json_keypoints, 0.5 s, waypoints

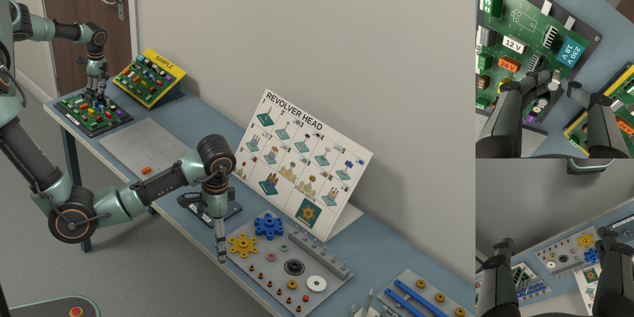R 509 -357 244, 0 0 -100, 0 100 0, 126, tips 0 -75 146, 12 74 147, -12 74 147. L 352 609 37, -2 -2 -100, 64 77 -2, 15, tips 0 17 145, 12 -14 146, -12 -18 147. Base. Camera 229 -1244 1245, 27 72 -64, 95 -30 6
{"right": {"points": [509.3, -357.2, 363.7, 509.1, -430.3, 243.7, 509.0, -284.2, 243.7], "thumb": [0.0, -74.9, 145.6], "index": [11.5, 73.6, 146.7], "middle": [-11.5, 73.6, 146.7]}, "left": {"points": [353.6, 611.1, 157.0, 362.9, 622.6, 36.6, 340.4, 595.3, 37.5], "thumb": [0.0, 16.6, 145.2], "index": [11.5, -14.1, 146.5], "middle": [-11.5, -17.7, 146.6]}, "base": [0.0, 0.0, 0.000]}

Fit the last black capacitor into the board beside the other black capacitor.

{"right": {"points": [509.3, -357.2, 363.5, 509.2, -430.1, 243.5, 509.2, -284.0, 243.6]}, "left": {"points": [352.1, 609.9, 155.1, 356.5, 615.5, 34.9, 343.7, 600.0, 35.3], "thumb": [0.0, 9.2, 142.6], "index": [11.5, -12.4, 146.2], "middle": [-11.5, -8.0, 143.9]}, "base": [-0.1, -0.1, -0.001]}
